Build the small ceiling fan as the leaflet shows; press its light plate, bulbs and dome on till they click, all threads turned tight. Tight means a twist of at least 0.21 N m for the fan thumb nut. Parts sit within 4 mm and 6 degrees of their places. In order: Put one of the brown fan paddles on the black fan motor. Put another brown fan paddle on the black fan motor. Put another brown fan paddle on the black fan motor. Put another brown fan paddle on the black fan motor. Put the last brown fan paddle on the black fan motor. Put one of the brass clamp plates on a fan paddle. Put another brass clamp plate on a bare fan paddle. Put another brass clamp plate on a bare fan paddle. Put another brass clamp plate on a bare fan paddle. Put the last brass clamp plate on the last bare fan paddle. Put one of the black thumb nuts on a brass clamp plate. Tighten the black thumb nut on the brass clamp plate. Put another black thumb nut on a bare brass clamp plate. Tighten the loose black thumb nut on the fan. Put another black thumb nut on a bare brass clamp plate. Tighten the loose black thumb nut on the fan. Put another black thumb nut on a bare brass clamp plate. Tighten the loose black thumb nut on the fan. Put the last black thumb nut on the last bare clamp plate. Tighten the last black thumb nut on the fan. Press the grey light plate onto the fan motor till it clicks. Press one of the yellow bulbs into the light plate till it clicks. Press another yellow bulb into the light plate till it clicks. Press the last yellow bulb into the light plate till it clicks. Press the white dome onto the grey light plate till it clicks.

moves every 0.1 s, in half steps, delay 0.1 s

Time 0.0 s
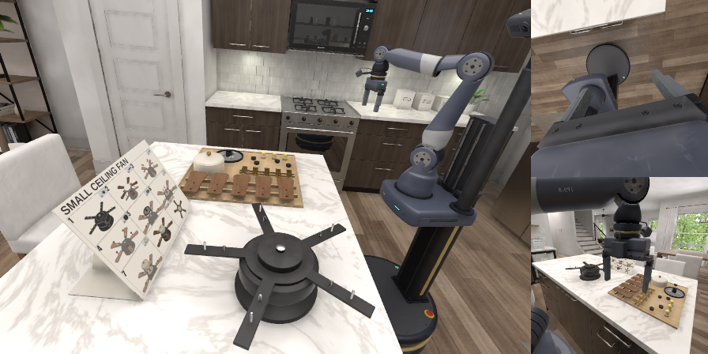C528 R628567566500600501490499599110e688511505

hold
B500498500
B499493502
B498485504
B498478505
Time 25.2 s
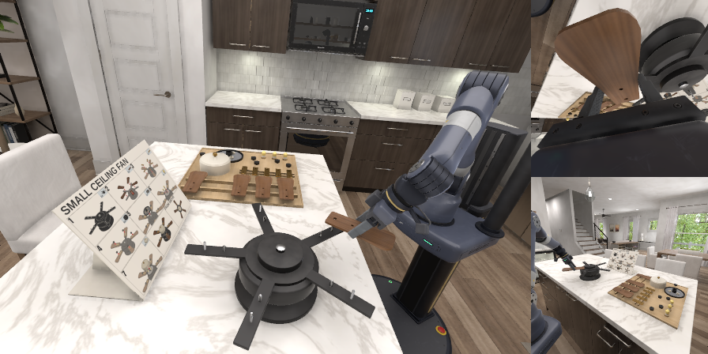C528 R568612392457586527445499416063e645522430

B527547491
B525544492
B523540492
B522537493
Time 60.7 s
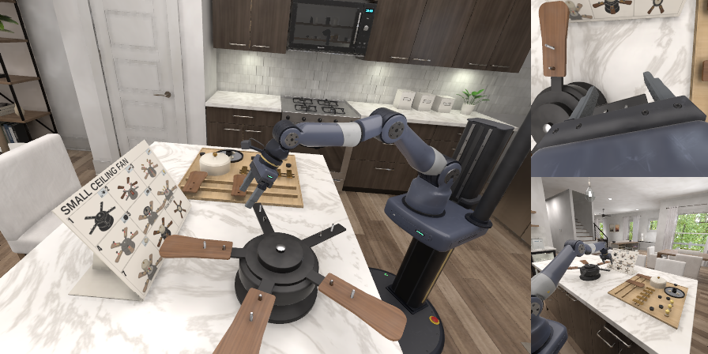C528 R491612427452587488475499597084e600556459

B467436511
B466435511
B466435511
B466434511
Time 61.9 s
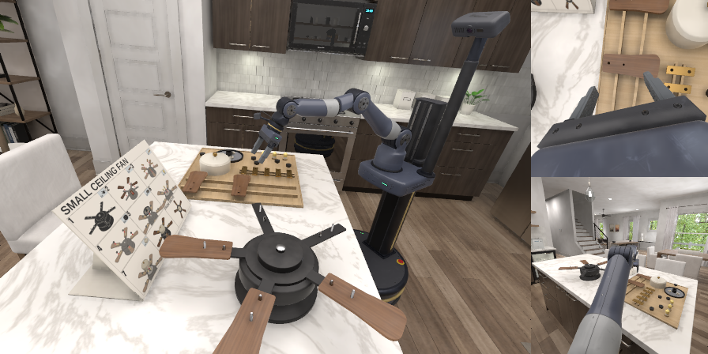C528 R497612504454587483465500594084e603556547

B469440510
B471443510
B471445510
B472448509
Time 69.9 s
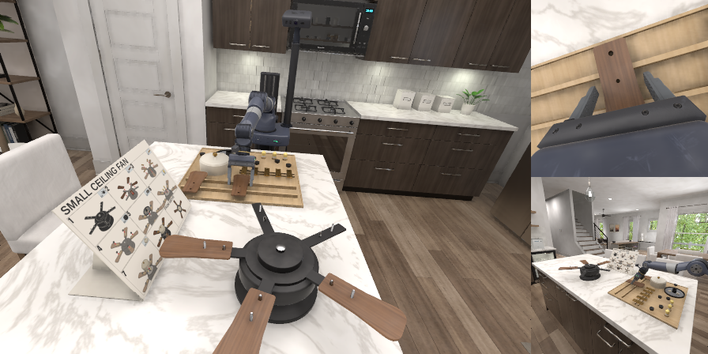C528 R481646498498587450400500503084e496578610

hold
R501500503
R501498503500500500467
hold
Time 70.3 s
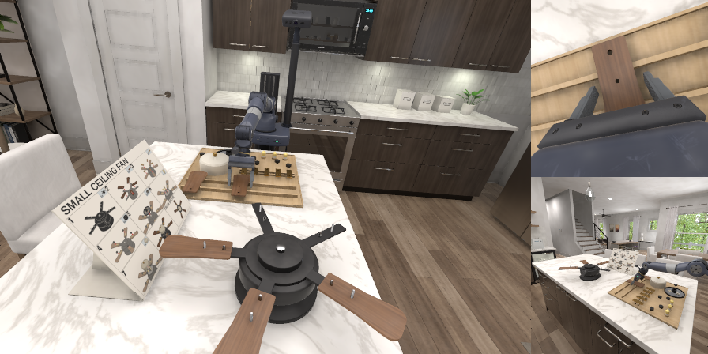C528 R481647498498587450400500503084e496579610

hold
hold
hold
hold
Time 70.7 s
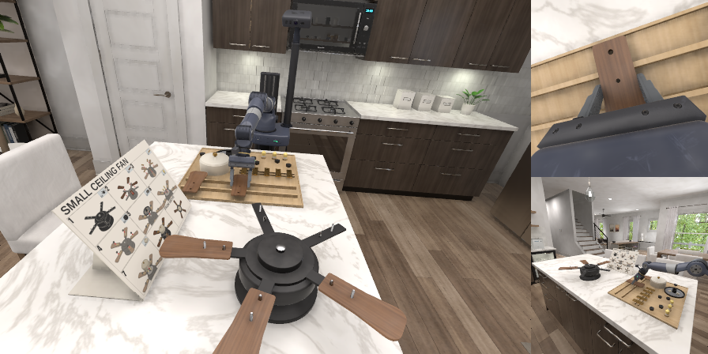C528 R481647498498587450400500503063e496578610

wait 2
R499474502
R503448504
R520426518500502500500
R543420533500508500500
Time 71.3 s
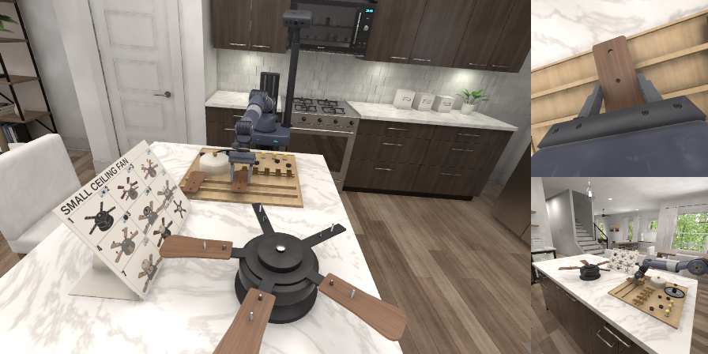C528 R482640499498586450400500503062e496576611

R569414549500512500500
R584420562502516501500
R588428564502516501500
R580440558503514499500
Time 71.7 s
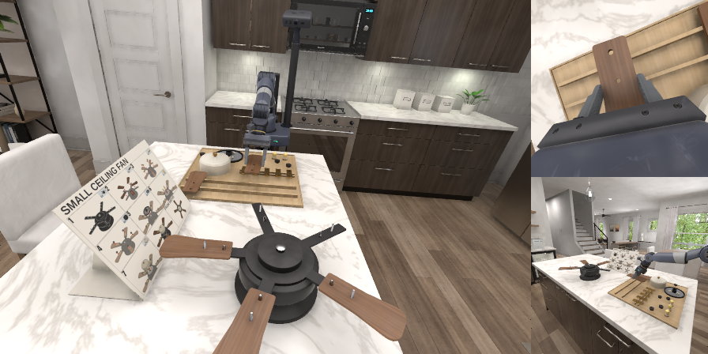C528 R498623509493586450401499513062e504554619

R562454545501512498500
R543466533500510500500
R529476523
R518484517500502500500
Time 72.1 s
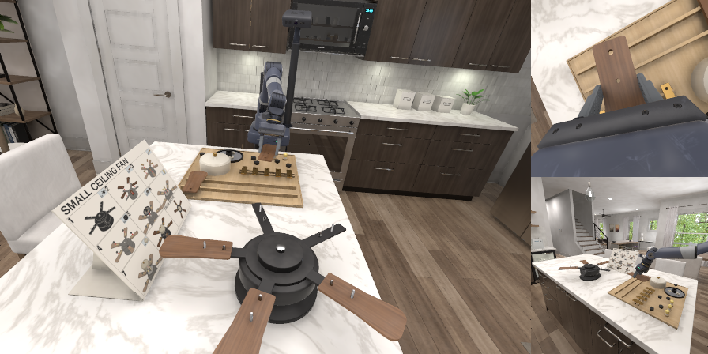C528 R511614517489587451402499521062e512542628

R509490512500502500500
R505492507
hold
R501496503
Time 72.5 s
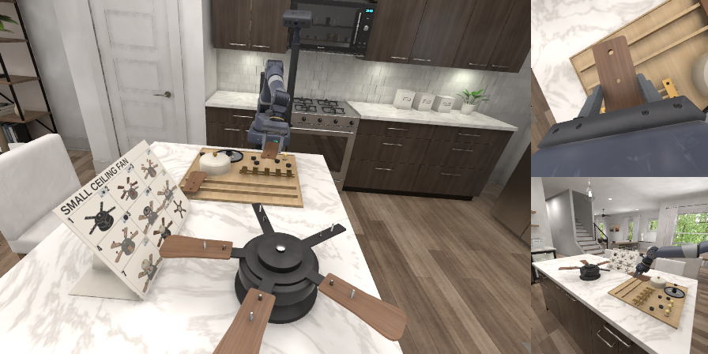C528 R513612519488587452403499522062e514540630

hold
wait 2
B500504500
B500510499
B499518499
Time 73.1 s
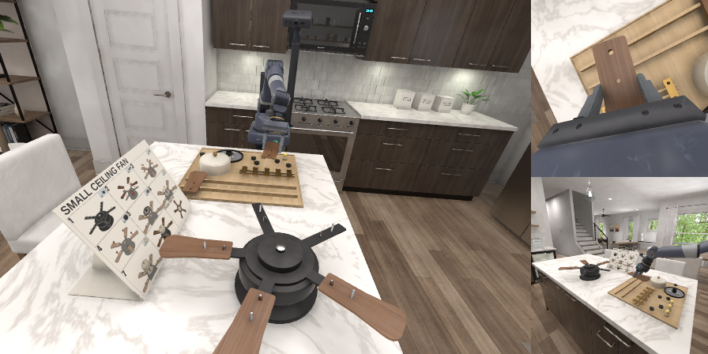C528 R514612519489587452403500522062e515540630

B499525499
B499532498
B499538497
B498545497
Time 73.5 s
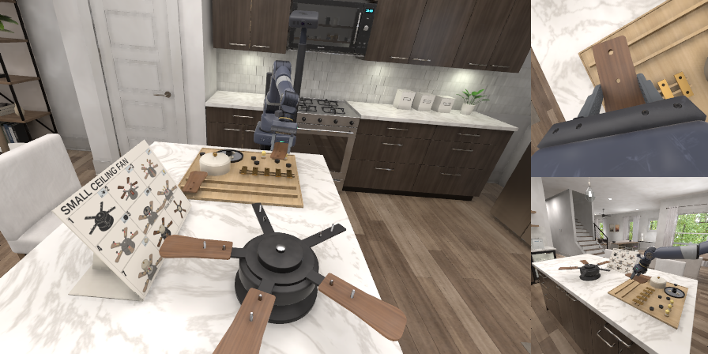C528 R525612519488587452403499523062e524540630

B498550497
B498556497
B499560497
B498564496
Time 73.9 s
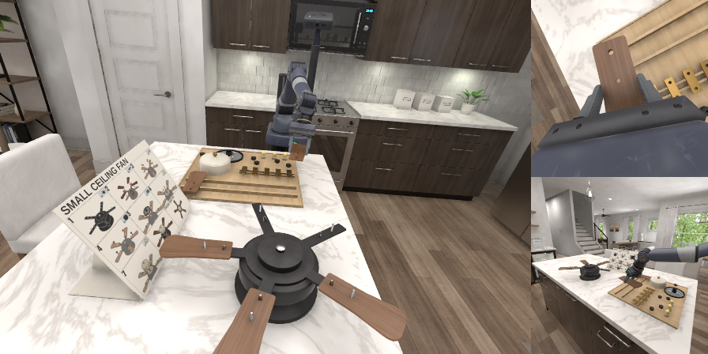C528 R546612518488587452403499524062e545540629

B498566496
B498569496
B498571496
B498572495
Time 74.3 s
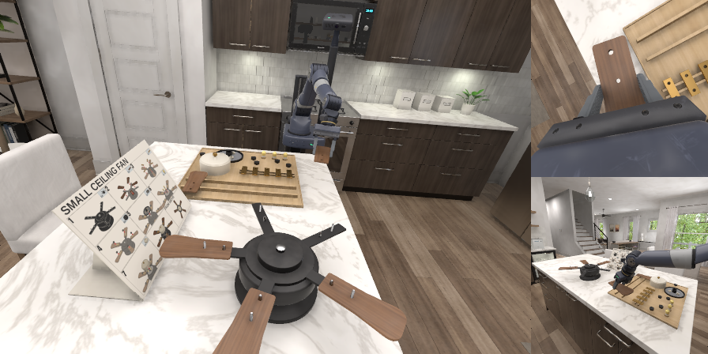C528 R573612516487587452403499525062e573540627

B498572495
B498572496
B498570496
B498567496
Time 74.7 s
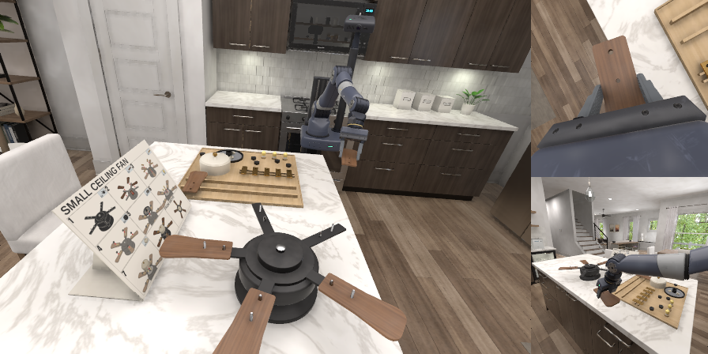C528 R602612513486587452403499526062e603540624

B498565496
B498562496
B498557496
B498553497
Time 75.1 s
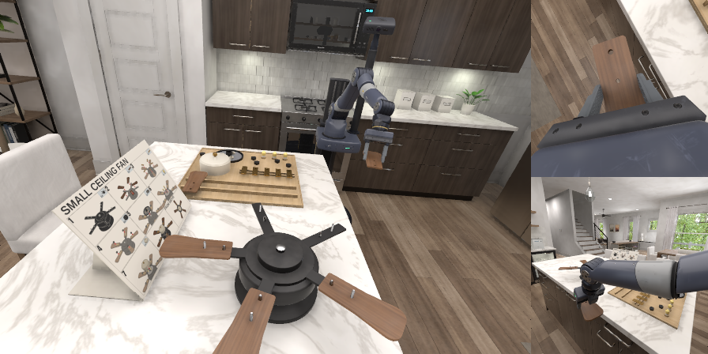C528 R627612511486587452404499527062e631540622

B498547497
B499542498
B499535498
B499528498
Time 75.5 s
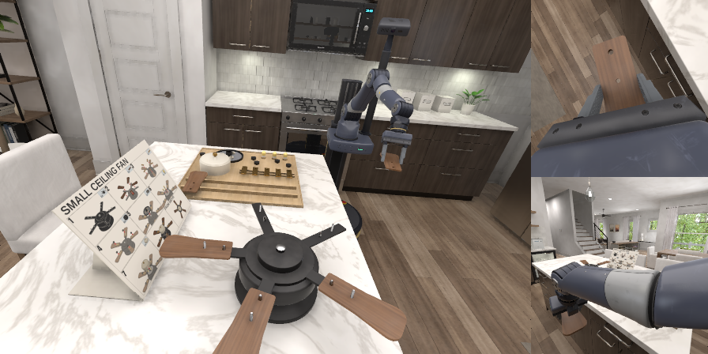C528 R645612509485587452404499528062e651540620

B499521498
B500514499
B500507500
B502503499
